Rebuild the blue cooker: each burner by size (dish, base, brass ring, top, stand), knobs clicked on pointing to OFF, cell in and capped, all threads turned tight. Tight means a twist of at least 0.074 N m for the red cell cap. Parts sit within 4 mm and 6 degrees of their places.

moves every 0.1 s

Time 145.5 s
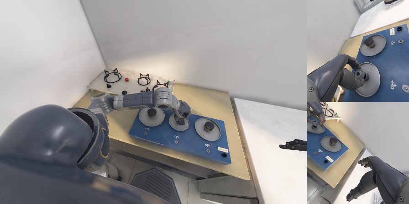C550 R618597263500600500514500599096t515488623i521606624m504606625r487607622l472604602e607603188 L540625324503600501409503460030t515477624i524432625m506431626r490458556l478459551e440597328 E528550

L499511499
L499511499
L499510499
L499508500
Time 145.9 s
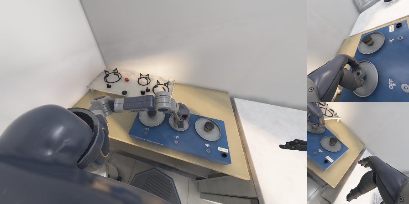C550 R618597263500600500514500599096t515488623i521606624m504606625r487607622l472604602e607603188 L540629324503600501409503459030t515477624i524432625m506431626r490458556l478459551e439599326 E528550

L499505500
L499503499
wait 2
L499501499t501490498i500504499m500505498
Lt500499500i500500501m500501500
L499500499t500502500i500498500m500499500
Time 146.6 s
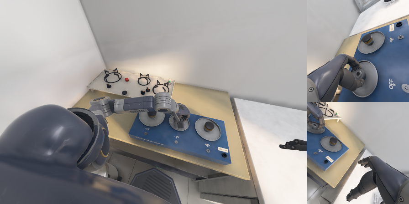C550 R618597263500600500514500599096t515488623i521606624m504606625r487607622l472604602e607603188 L540630324503600501409504459032t515478625i524431626m506431626r490458556l478459551e439600325 E528550

Lt500503500i500497500m500497500
L499499499t500503500i500496500m500496500
L499497499t500505500i500495500m500493500r500501502l500501502
L499491500t500503500m500495500r500503503l500501504
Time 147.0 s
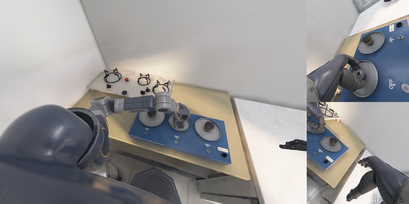C550 R618597263500600500514500599096t515488623i521606624m504606625r487607622l472604602e607603188 L540629324503600501409503459042t515482625i524426625m506425626r490459557l478459552e439600325 E528550

L498484501i500497500r500501506l500501503
L495474506t500501500i500497500m500498500r500501504l501501505e500484510
L491468514r500500503
L484473526r500500502l501501504
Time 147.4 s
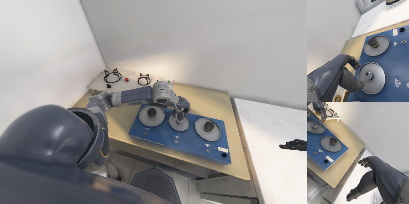C550 R618596263500600500514500599096t515488623i521606624m504606625r487607622l472604602e607603188 L537618329503600501409504460046t514483625i524423625m506422626r490460562l479460557e439594329 E528550

L477483537r500500502l500500502
L474491543r500500502
L474497544r500500502l500500501e478494492
L474500544r500500502
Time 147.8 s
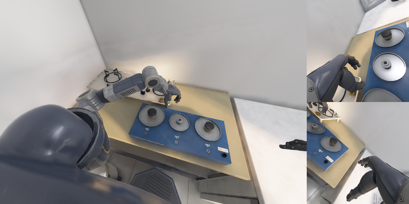C550 R618597263500600500514500599096t515488623i521606624m504606625r487607622l472604602e608603188 L527615348503600501409503460046t514483625i524423625m506422626r490460565l478461559e429591326 E528550

L474501543
L476506541
L478511537
L484518527
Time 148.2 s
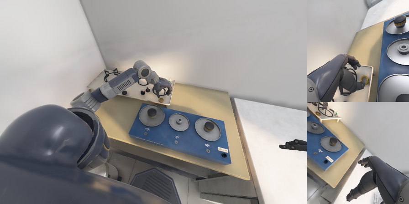C550 R618597263500600500514500599096t515488623i521606624m504606625r487607622l472604602e607603188 L517619365503600501409503459046t514483625i524423625m506422626r490460566l478461560e424591323 E528550

L490522515e498507495
L495519506
L498512501
L500506499
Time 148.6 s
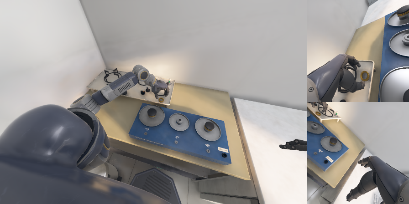C550 R618596263500600500514500599096t515488623i521606624m504606625r487607622l472604602e608603188 L515626368503600501409503460046t514483625i524423625m506422626r490460566l478461560e424594321 E528550

hold
hold
hold
L499499499
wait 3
L500504499
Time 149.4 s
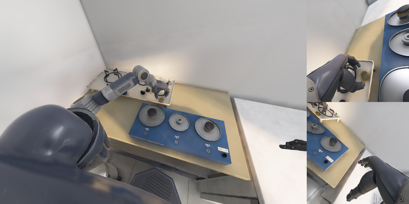C550 R618596263500600500514500599096t515488623i521606624m504606625r487607622l472604602e607603188 L515626368503600501409503459046t514483625i524423625m506422626r490460566l478461560e424595321 E528550

L500509499
L501514500
L500516500t501496500i500504500m500505500
L500512499t501495500i500505500m500506500
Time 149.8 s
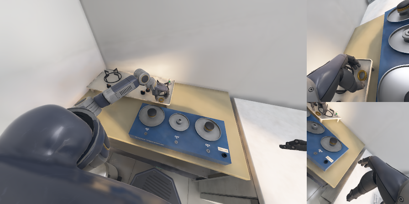C550 R618596263500600500514500599096t515488623i521606624m504606625r487607622l472604602e607603188 L516631368503600501409503460046t514483625i524423625m506422626r490460566l478461560e425598320 E528550

L500507499t500495500i500505500m500506500
L499503499t500495500i500505500m500506500
L499502499t500501500i500505500m500506500
Li500505500m500506500
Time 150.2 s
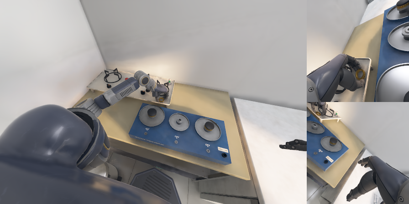C550 R618596263500600500514500599096t515488623i521606624m504606625r487607622l472604602e608603188 L516634368503600501409504459034t515479625i524430625m506430626r490460566l478461560e425599319 E528550

Li500506500m500500499
Li499506500
Lt500492499i499502499m500504498r500500499l500500499
L498500499t501484497i499505498m500509498r500500497l501500497
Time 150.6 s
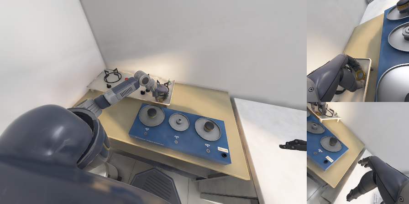C550 R618597263500600500514500599096t515488623i521606624m504606625r487607622l472604602e607603188 L516634368503600501409503459033t515480624i524433626m506432625r490460566l478461560e425599319 E528550

L499494499t502478495i499508497m500511497
L500485499t502480495r500500497e498491505
L501472496i499509498r500500497l501500498e498485509
L504463491l501500498e500482511
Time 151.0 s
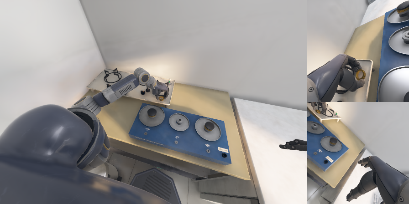C550 R618596263500600500514500599096t515488623i521606624m504606625r487607622l472604602e608603187 L516627368503600501409503459030t515478624i524433625m506433625r490460562l479461556e424595321 E528550

L511464479r500500497l500500498
L517471467r500500497l500500498
L521483460
L524492457r500499498l500499498
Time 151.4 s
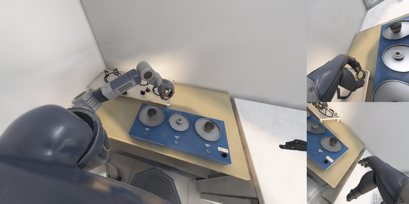C550 R618597263500600500514500599096t515488623i521606624m504606625r487607622l472604602e607603188 L523615355503600502409504459030t515478624i524433625m506433625r490461559l479461554e426591325 E528550

L525498455500500500500e515499509
L524500455e518499510
L522502456m499510496r500499499l500499498e522501509
L521504459e524503508
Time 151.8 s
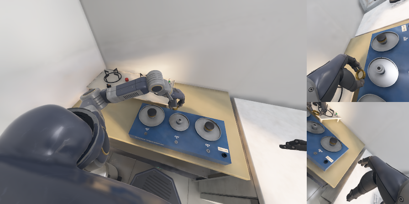C550 R618596263500600500514500599096t515488623i521606624m504606625r487607622l472604602e607603188 L534615336503600502409504459030t515478624i524433625m506433625r490459558l479459552e434591329 E528550

L518508466
L513511475t501481496r499499499l500499499
L506511486
L501509495
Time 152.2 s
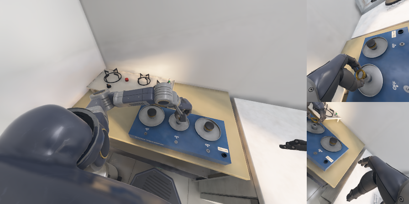C550 R618597263500600500514500599096t515488623i521606624m504606625r487607622l472604602e607603188 L540619325503600502409503459030t515478624i524433625m505433625r490458556l478458551e441594330 E528550

L499506499r500498499
hold
hold
hold
hold
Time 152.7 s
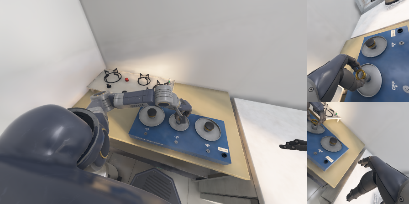C550 R618596263500600500514500599096t515488623i521606624m504606625r487607622l472604602e607603188 L540621325503600501409503459030t515478624i524433625m505433625r490457556l478458550e441595329 E528550

L499503499
L499507499
L499510500
L499511500
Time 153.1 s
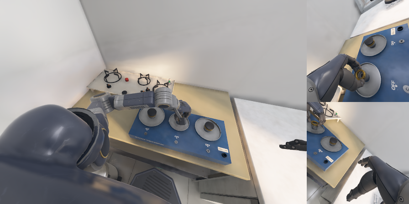C550 R618596263500600500514500599096t515488623i521606624m504606625r487607622l472604602e607603188 L540625325503600502409503459030t515478624i524433625m505433625r490457556l478458550e440596328 E528550

L499510499
L499506499
L499503500t500481495
hold
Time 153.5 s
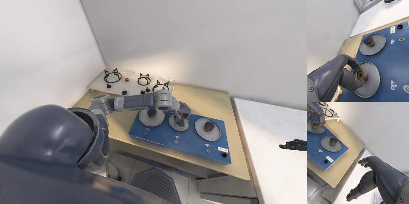C550 R618596263500600500514500599096t515488623i521606624m504606625r487607622l472604602e608603188 L540627325503600502409504460030t515478624i524433625m505433625r490457556l478458550e440598327 E528550

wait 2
Lt500490498i499504499m500505499
L499501499t501500500i500499500m500500501
L499500499t500501500i500498500m500498500
Lt500502500i500497500m500497500
L499499500t500503500i500496500m500496500
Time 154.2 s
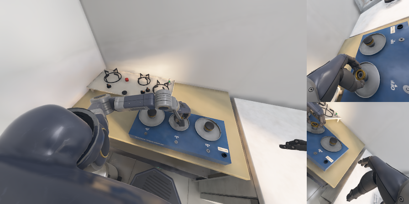C550 R618596263500600500514500599096t515488623i521606624m504606625r487607622l472604602e607603188 L540627325503600502409503459035t515481624i524431625m506431625r490457556l478458550e440598327 E528550

L499497500t500505500i500493500m500493500r500501502l500501501
L498490499t500504500r500504504l501502505e501492505
L496483500t500502500i500496500m501495500r500501505l500502504
L485479509500501500500i500497500m501496500r500501503l501502506
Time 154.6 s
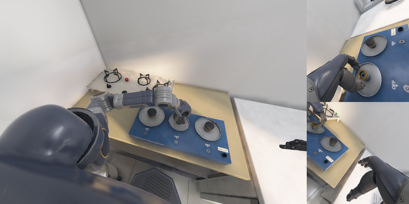C550 R618596263500600500514500599096t515488623i521606624m504606625r487607622l472604602e607603188 L539622325503600501409503460045t515485624i524424626m506424625r490459560l478460554e440595329 E528550

L471479518500503500500r500499504
L460486525500504500500r500500504l501500504
L455494528500505500500l500500502e456495479
L453498529500505500500r500500502l500500502
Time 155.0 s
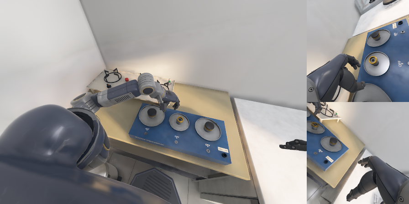C550 R618596263500600500514500599096t515488623i521606624m504606625r487607622l472604602e608603188 L522617337503600502406503466047t515485624i524423626m506422625r490459564l479461559e424592323 E528550

L453499530500505500500
L454499529500505500500r500501501
L454500529500505500500r500501501e477498478
L454500530500505500500e481496482
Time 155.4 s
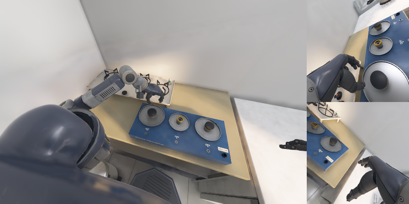C550 R618596263500600500514500599096t515488623i521606624m504606625r487607622l472604602e608603188 L502617350504600501404504472047t515485624i524423626m506422625r490460565l478461560e411592311 E528550

L454500530500506501500r500500501e485496486
L454499529500506501500e490496490
L454499529500505501500e492495494
L454500529500505500500e494494497
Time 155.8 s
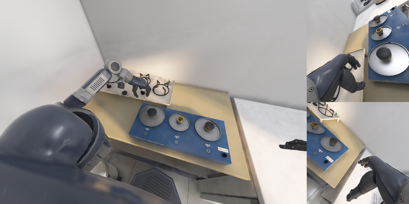C550 R618596263500600500514500599096t515488623i521606624m504606625r487607622l472604602e608603188 L482617364504600500402504480047t515485624i524423626m506422625r490460566l479461560e406590306 E528550

L454500529501505500500e497493501
L454499529501505501500e499490505
L454499529500505501500e501487510
L455502529500505500500e503487512
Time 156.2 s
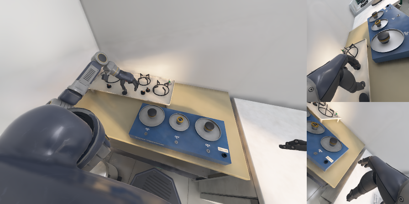C550 R618597263500600500514500599096t515488623i521606624m504606625r487607622l472604602e608603188 L461617377504600500401504488047t515485624i524423626m506422625r490460566l479461560e405587308 E528550

L458506527500505500500e505488514
L466513521501504501500e506493512
L477519514501502501500
L488518507
